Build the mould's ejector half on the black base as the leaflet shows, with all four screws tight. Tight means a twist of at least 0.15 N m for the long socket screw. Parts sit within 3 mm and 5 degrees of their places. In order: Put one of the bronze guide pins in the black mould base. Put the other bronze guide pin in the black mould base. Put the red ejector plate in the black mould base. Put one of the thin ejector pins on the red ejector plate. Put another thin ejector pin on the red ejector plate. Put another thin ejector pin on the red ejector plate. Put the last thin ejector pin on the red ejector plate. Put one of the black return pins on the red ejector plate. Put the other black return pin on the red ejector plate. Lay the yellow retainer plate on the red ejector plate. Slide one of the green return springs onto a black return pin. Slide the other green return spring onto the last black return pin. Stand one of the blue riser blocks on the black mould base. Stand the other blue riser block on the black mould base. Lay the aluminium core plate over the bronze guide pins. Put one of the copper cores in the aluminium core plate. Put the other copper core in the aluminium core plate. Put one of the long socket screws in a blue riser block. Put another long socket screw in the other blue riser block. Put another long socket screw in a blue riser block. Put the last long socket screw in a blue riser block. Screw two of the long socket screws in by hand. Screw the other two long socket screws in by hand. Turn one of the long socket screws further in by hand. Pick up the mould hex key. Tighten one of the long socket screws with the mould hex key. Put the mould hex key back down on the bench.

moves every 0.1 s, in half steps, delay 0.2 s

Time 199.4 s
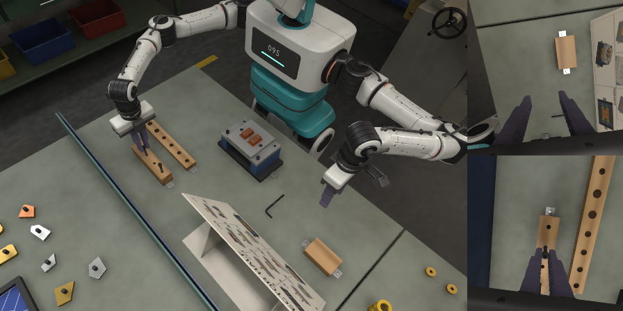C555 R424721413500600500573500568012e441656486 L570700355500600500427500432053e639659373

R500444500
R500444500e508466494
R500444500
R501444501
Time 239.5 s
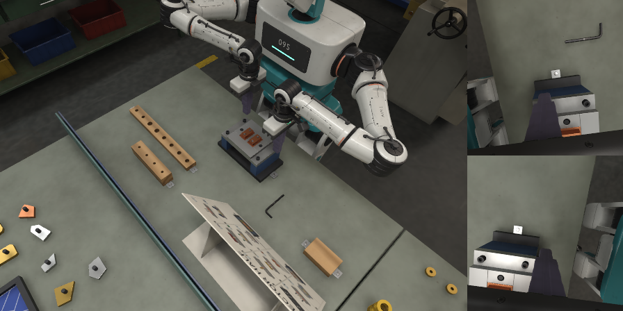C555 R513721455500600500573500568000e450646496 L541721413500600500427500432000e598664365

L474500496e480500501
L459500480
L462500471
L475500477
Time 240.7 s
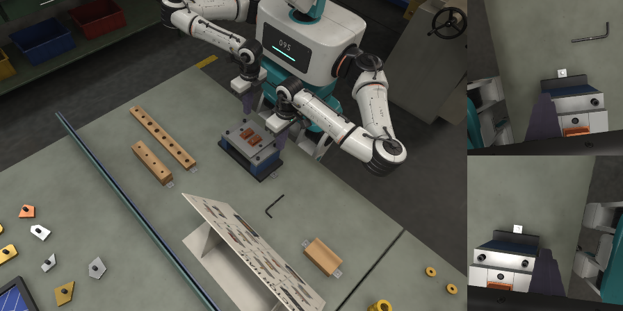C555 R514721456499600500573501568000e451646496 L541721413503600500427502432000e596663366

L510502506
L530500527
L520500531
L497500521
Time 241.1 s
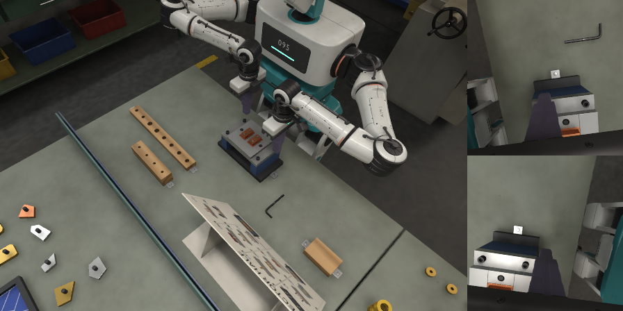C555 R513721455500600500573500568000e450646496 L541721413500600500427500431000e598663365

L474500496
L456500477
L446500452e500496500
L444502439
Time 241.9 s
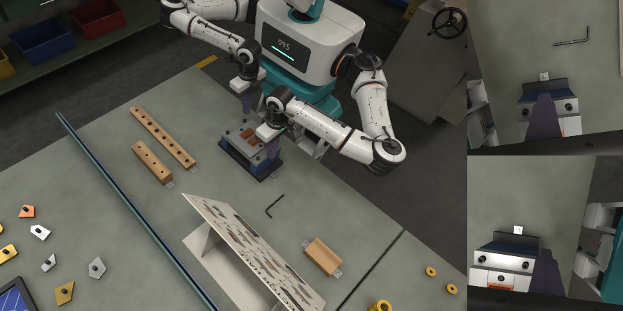C555 R513721456500600500573500568000e450646496 L534721405500600500427501432000e597663366

R495476506 L499474499
R488450508497494500526 L500450497500502500526
R480442493489478501500 L502442489500518500500
R474448475479458500500e486484546 L504452477500538500500
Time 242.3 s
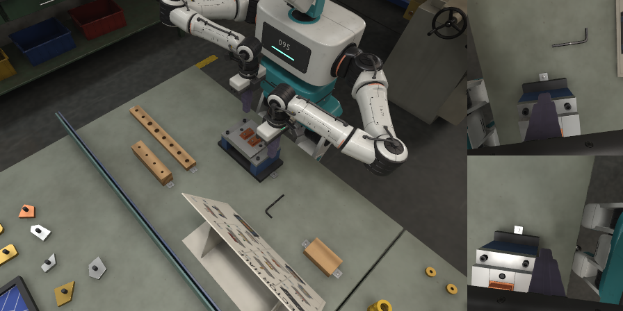C555 R512716456500600499572501569000e450643499 L534716405500600500427500432000e597661365

R472454459470444500500 L506476463500556500500
R473458452466438502500 L509498457500568500500
R473462449465436503500 L510510453499572499500
R476462449465436501500 L510512453500572500500
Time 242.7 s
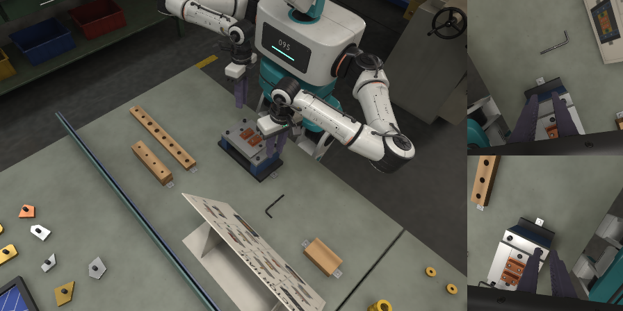C555 R506705449504598479541518590026e446643510 L535710398500600500406500465026e601660365

R476460449465436501500 L509512454500572500500e530506500
R477460450463436502500 L509512454500574500500e526500501
R477460453463436502500 L509510451499574501500
R479460454465436501500 L510512453499574501500
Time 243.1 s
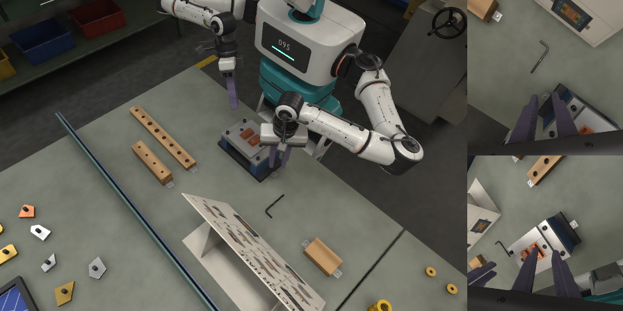C555 R501697438518589459496542590026e442651522 L537713388500600501402500519026e607661366

R479462457466438502500 L510516455500570500500
R482466463469444502500e498528509 L508526458499564499500
R487472472475456501500 L506550473499544499500
R490480481482470500500 L504572487499522501500
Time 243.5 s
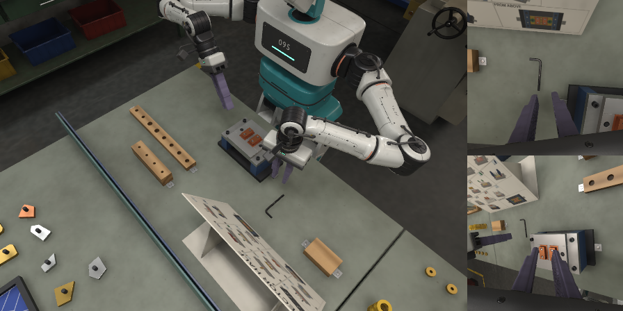C555 R496688429539578451458562567026e441659526 L539716378500600500425500566026e611663366

R497490489490484499500 L501582496499508501500
L500578497
R500500500499500501500 L500562500
L499544501
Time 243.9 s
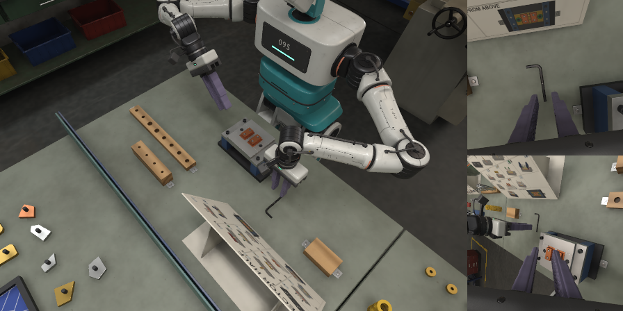C555 R495686426546574451450567554026e441661526 L539733376500600500432500573026e613669367

L500522500
L500506500
hold
hold
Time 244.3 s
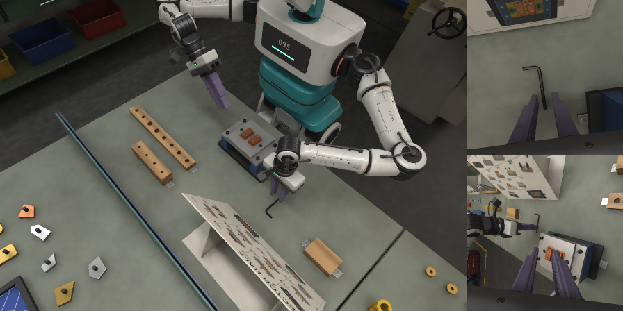C555 R495686426545574451449567554026e441661526 L539739376500600500432500573026e614671367

L500500500
L500502500
L503512497500502500500
L504522496
L504526496
L503522497
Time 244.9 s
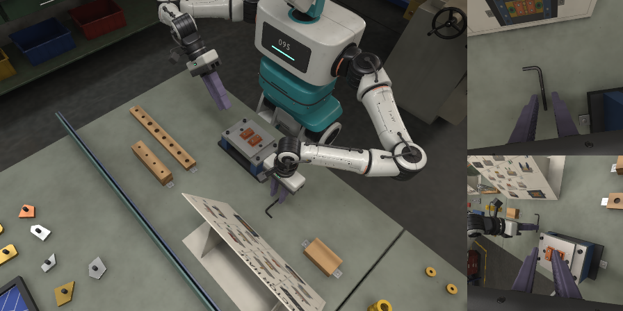C555 R495686426545574451449567554026e441661526 L539741375500600500432500574026e614672367

L500512497
hold
hold
L500500503500500500474
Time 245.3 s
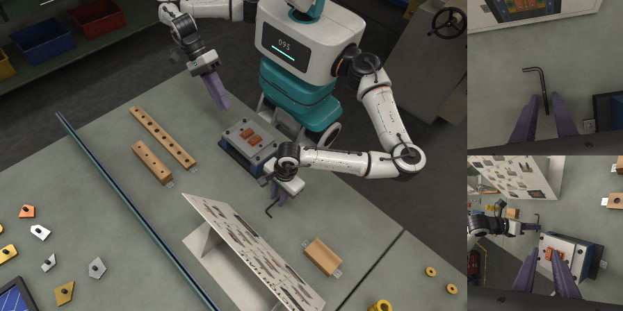C555 R495686426545574451449567554026e441661526 L539744375500600500432500574026e614673368

hold
L500500500
hold
hold
hold
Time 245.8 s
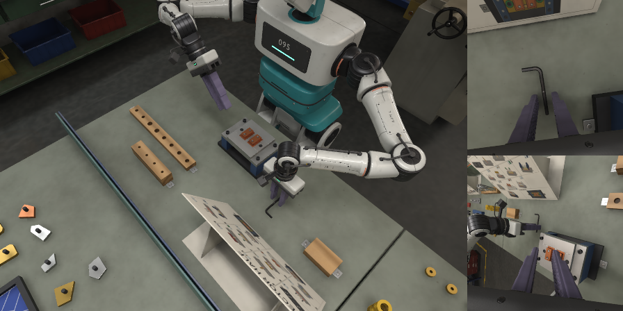C555 R495686426545574451449567554026e441661526 L539744375500600500432500574019e614673368

hold
hold
L500474500
L500446500e498472496
L500422500e498468496
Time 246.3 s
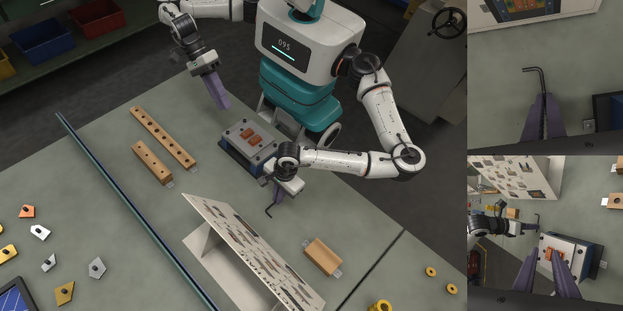C555 R495686426545574451449567554026e441661526 L540744375500600500432500574006e614673368

L500408500e496468496
L500402500
L499402501503500500500
L492406512506500502500
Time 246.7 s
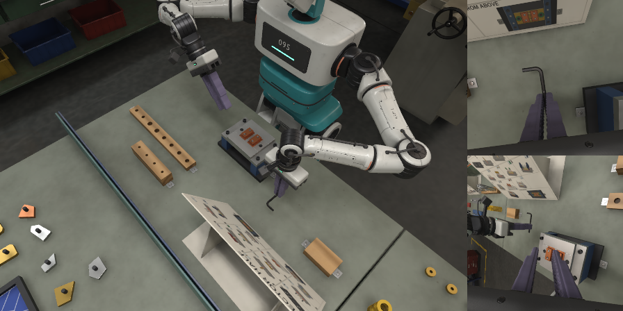C555 R495686426545574451449567554026e441662526 L539726375499600499432500574006e614665367

L482416532512500511500
L462446573527500524500
L443478610540500536500
L432494627546500544500e532524507
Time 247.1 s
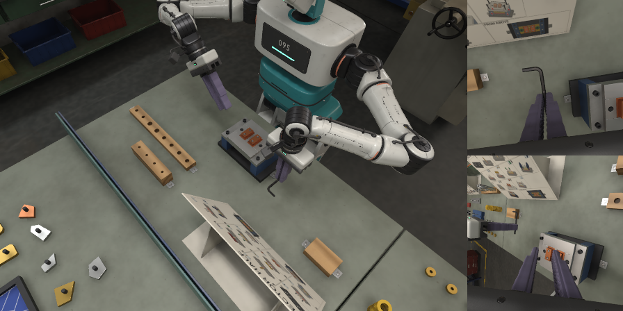C555 R495686426545574451449567554026e441662526 L536707380493600506433491573006e613661366

R501504499 L432496630549500547500e539528511
R513518485 L438494621546500544500e536532511
R527536473 L445494604540498539500
R532548467 L459496576533498529500
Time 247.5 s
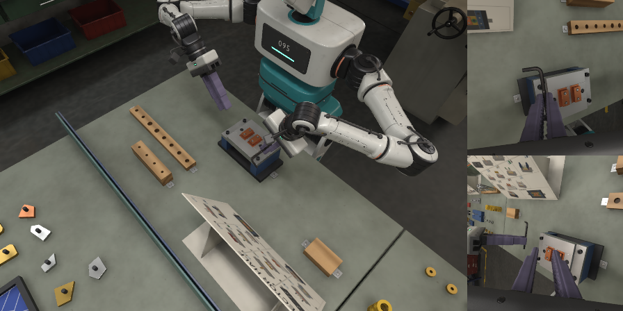C555 R495686425545574450449567554026e441662524 L523705407465585538442448563006e619667368

R529546467 L473496551522500520500
R525540472499502501500 L486498528511500512500
R521532476
R513520488
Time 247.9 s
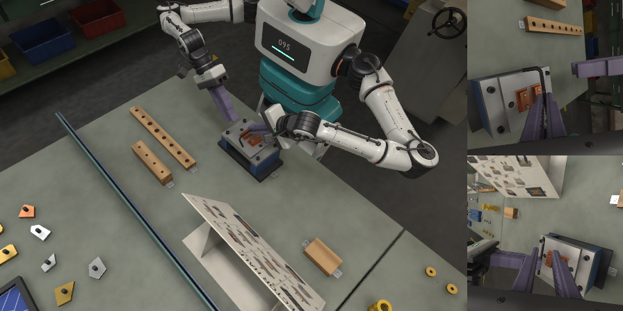C555 R502696418545574451449567554026e442666517 L515704422450568554454426550006e621672369

R503506497500500500500
R499500501
hold
R501502499
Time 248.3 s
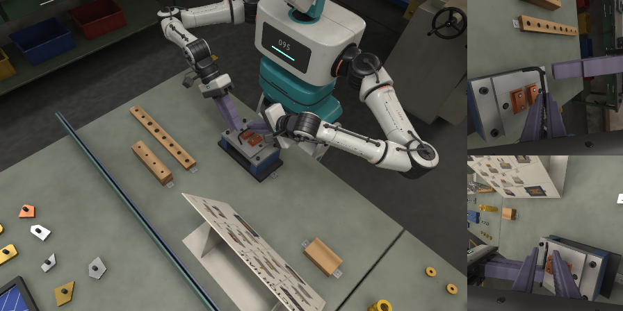C555 R504699416545574450449567554026e442667515 L515704423449567555455426549006e622672369

R509516492501500501500
R516530488e505502483
R519534482501500501500
R516528482
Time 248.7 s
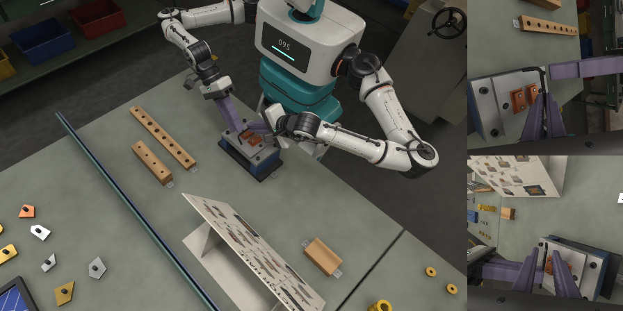C555 R506703415544575451449566555026e443667513 L515704423449567554455426549006e622672369

R509516490
R503504497
hold
R500500500500500500474
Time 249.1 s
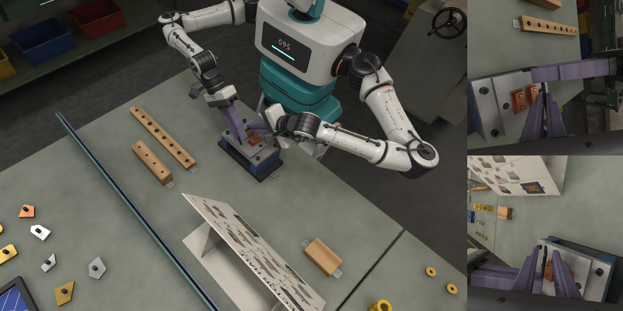C555 R508707412544575451449566555026e444669511 L515704423449567555455426549006e622672369

hold
hold
hold
hold
hold
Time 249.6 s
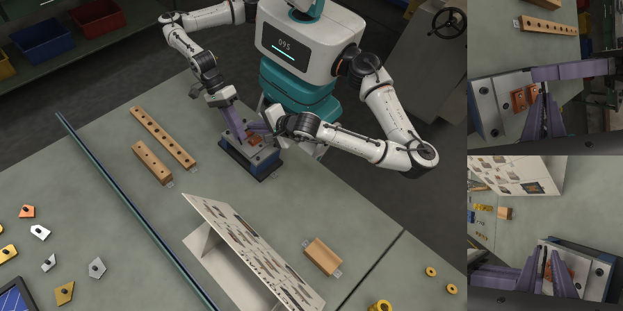C555 R508707412544575451449566555006e444669511 L515704423449567554455426549006e622672369

hold
hold
L500500500500500500520
hold
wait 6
